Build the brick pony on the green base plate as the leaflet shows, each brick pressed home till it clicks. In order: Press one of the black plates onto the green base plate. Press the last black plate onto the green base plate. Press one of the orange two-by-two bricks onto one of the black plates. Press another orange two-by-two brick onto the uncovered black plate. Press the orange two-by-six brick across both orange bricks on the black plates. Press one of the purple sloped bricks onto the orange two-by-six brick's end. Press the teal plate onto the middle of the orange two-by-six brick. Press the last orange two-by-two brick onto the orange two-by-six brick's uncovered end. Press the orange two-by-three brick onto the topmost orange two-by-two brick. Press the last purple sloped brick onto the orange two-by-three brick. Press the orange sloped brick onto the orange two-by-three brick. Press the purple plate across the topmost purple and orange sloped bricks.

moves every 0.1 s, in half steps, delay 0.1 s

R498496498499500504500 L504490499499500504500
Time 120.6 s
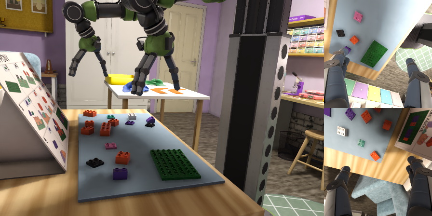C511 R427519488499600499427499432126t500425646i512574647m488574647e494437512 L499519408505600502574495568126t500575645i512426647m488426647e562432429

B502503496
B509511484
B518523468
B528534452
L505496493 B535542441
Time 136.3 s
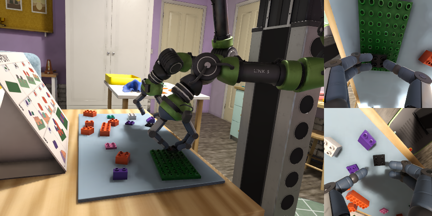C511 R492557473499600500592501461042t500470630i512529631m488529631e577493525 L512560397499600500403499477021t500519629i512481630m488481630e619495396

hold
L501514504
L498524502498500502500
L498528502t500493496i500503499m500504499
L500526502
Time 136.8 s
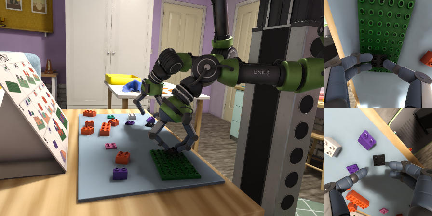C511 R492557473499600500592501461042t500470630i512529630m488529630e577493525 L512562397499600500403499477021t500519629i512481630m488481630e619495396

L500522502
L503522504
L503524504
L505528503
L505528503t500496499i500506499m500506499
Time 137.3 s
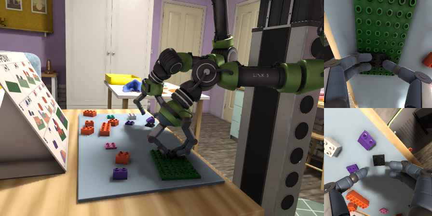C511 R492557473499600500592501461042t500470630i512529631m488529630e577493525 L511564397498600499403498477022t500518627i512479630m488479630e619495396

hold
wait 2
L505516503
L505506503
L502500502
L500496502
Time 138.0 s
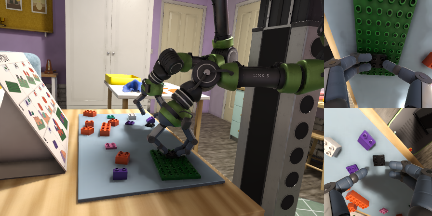C511 R492557473499600500592501461042t500470630i512529631m488529631e577493525 L511564397498600499403498477022t500518627i512480630m488479630e619495396

L500496502
hold
hold
hold
hold
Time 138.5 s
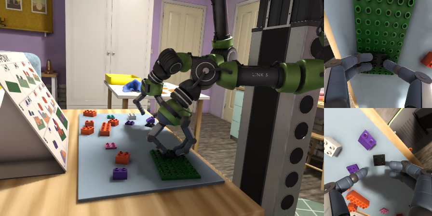C511 R492557473499600500592501461042t500470630i512529631m488529631e577493525 L511563397498600499403498477021t500519629i512481631m488481631e618495396

hold
L505502503
hold
L507504503
hold
L505508503
L503510504
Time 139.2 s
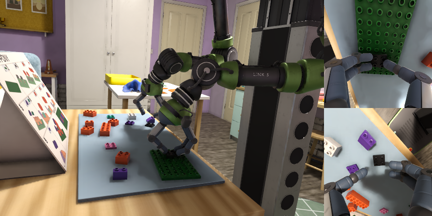C511 R492557473499600500592501461042t500470630i512529631m488529631e577493525 L511563397498600499403498477021t500519629i512481631m488481631e619495396

L503514504
L503518504
L503524504500498498500
L505528503
L505528503
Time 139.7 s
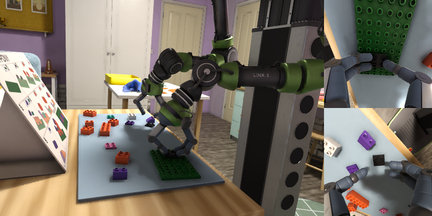C511 R492556473499600500592501461042t500470630i512529631m488529631e577493525 L511564397498600499403498477021t500519628i512480630m488480630e619495396

L505528503500500498500
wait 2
L507526503
hold
L507524503
L507514503
L505504503
L503500504
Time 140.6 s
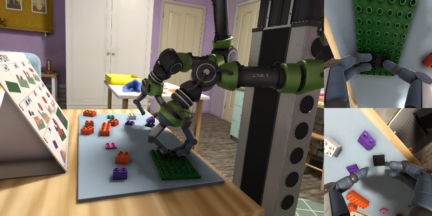C511 R492557473499600500592501461042t500470630i512529631m488529631e577493525 L511564397498600499403498477022t500518627i512480630m488480630e618495396

L503496504
L503496504
hold
hold
hold
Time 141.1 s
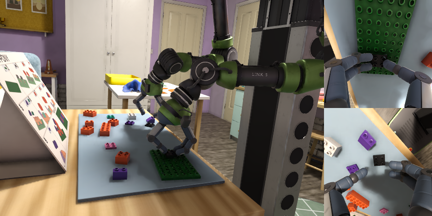C511 R492557473499600500592501461042t500470630i512529630m488529631e577493525 L511563397499600499403499477021t500519629i512481631m488481631e618495395

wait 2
L502504502500500502500
hold
L505506503
L503506504
L503510504
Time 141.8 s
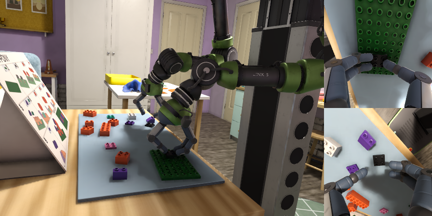C511 R492557473499600500592501461042t500470630i512529630m488529630e577493525 L511563397498600499403498477020t500519629i512482631m488482631e619495396

L503514504
L503518504
L505524503
L504526501
L504524501
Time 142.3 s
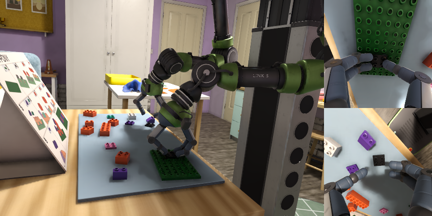C511 R492557473499600500592501461042t500470630i512529630m488529631e577493525 L511565398498600499403498477020t500518628i512481630m488481630e619495395

hold
hold
hold
R504504499 L504510501
R506508499 L504504501i500504499m500504499
R508516501 L504502501t500499500i500501500m500501500
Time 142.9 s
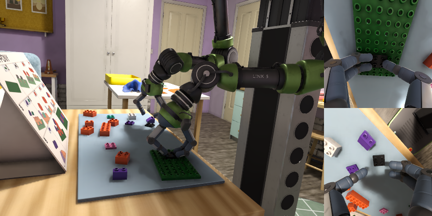C511 R492557473499600500592501461042t500470630i512529631m488529630e577493525 L511565397498600499403498477020t500518627i512481630m488481630e618495396

R508524501500500498500 Lt500501500i500499500m500499500
R509536503 L505502503t500503500i500498500m500498500
R508544501 L505502503498500500500t500504500i500496500m500496500
R506546501 Lt500505500i500495500m500495500
R506542499t500504500i500496500m500496500 Lt500507501i500494500m500494500
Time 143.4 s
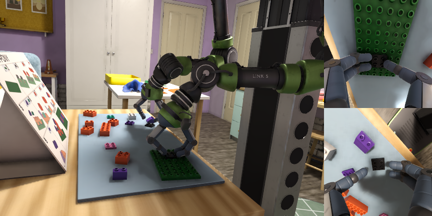C511 R493562473500600500592500461042t500470630i512529631m488529631e577493525 L511565397498600499403498477025t500521628i512479630m488479630e619495396

R504530499t500505500i500495500m500495500 Lt500506501
R504520499t500505500
Rt500505500i500495500m500495500 Lt500503501
Rt500505500i500495500m500495500 Li500499501m500499501
Rt500505500i500495500m500495500 Lt500501501
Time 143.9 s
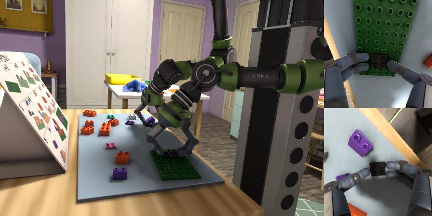C511 R493567473500600500592500461031t500476630i512524630m488524630e577494524 L511565397498600499403498477036t500527629i512474630m488474630e619495395

Rt500505500i500495500m500495500
Rt500501500i500499500m500499500
Rt500502498i500498499m500499499
Rt500503498m500498499
Rt500504498i500497499m500497499 Lm500499500
Lt500503500i500497500m500496500
L504498501t500504500i500496500
L504490499500498500500t500504501m500496501
R504502499 L507478493500494500500i500497500m500498500
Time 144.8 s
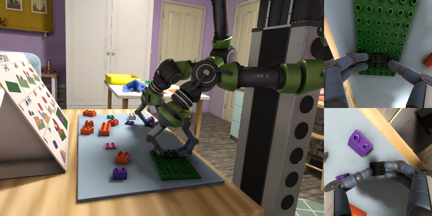C511 R493566473500600500592500461022t500481628i512520630m488520630e577494525 L511564397498600499403498477041t500530629i512472631m488471630e619495395

Rt500502500 L513464480500488500500t500500501i500499500m500500501
R504502501 L522452460500476500500t500499500i500501500m500501500
R504500501 L531442440500466500500i500501500
Rt500503499i500496499m500496499 L539438420500454500500
R504500499t500504498 L545438407500446500500
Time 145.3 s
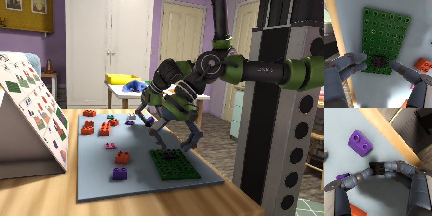C511 R493566473500600500592500461021t500482628i512520630m488520630e577494525 L513557392498600499405498468044t500531630i512470631m488470631e622494397

R502498500t500505498 L550440396500442498500
R502496500i500496498 L551440392500440498500
R503494495m500496498 L553440390500440498500
R506492489500498500500 L553440390500438498500
R511490470500494500500 L552440388500438498500
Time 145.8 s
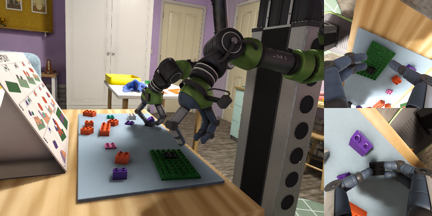C511 R493565473500600500592500461021t500481629i512520631m488520631e577494525 L522544371499600499426499433044t500531630i512470631m488470631e624493409

R516490449500490500500 L552440388500438500500
R523488419500484500500 L552440386500438500500
R529490394500480500500 L552442388500438500500
R534490375500476500500 L552442388500440498500
R538492362500474500500 L553442390500440498500
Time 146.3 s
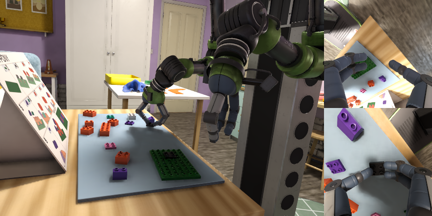C511 R495563463500600500594500467021t500481629i512519630m488519630e571495525 L531533352499600500455500411044t500531630i512470631m488470631e616494415

R539492358500472500500 L548446399500446498500
R541494355500470498500 L542454412500454498500
R540492353498470498500 L534466434498466498500
R540492353498470498500 L523478454498476500500
R541492355498472500500 L516490475
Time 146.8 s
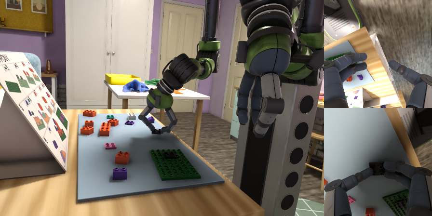C511 R502561437500600500599500485021t500481629i512519630m488519630e557499515 L539523334500600500487500401044t500531630i512470631m488470631e602498412

R541494355500472500500 L510496488
R539494356500470500500t500506497i500496499m500496499
R539496356500470498500
R537496356498470498500
R537498360498472498500
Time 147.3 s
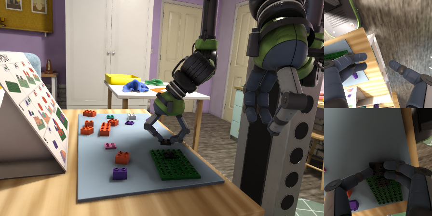C511 R508560409500600501600500504021t500481629i512520631m488520631e550499495 L540522331500600500493500400044t500531630i512470631m488470631e600498410

R534498375498476500500
R531500393498478500500
R524500423500484500500
R516500449
R510500474500494500500
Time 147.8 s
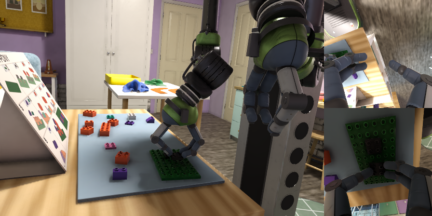C511 R514560385500600500598500520021t500482629i512520631m488520631e548496476 L540522330500600500493499400044t500531630i512470631m488470631e600498410

hold
hold
hold
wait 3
R503502504
hold
